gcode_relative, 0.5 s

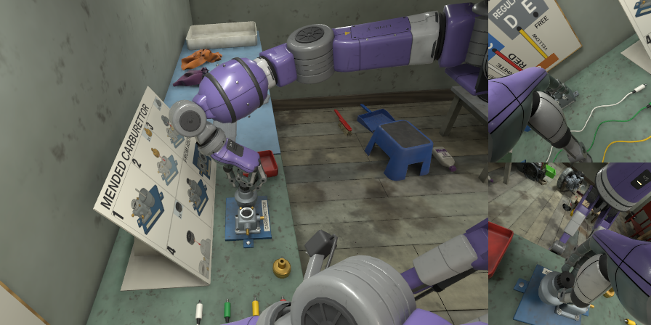R 515 -182 100, 0 0 -100, -99 14 0, 25, tips 15 26 124, 25 66 126, 6 66 126, -10 43 56. L 537 237 200, 0 0 -100, -100 0 0, 96, tips 15 12 123, 21 -106 124, 4 -106 125, -13 -107 122. Camera 500 348 623, 2 -76 -65, -100 2 -6

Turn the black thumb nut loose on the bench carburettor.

T1 G91 G1 X0.4 Y-0.1 Z-0.2 A0.1 B-0.1 C-56.8 S34.4
T1 M100 (thumb) -0.2 -2.5 0.0
T1 M100 (index) -0.9 6.1 0.1
T1 M100 (middle) 0.0 4.8 0.0
T1 M100 (ring) 0.0 -2.5 8.6
T2 G91 G1 X0.1 Y-0.2 Z0.0
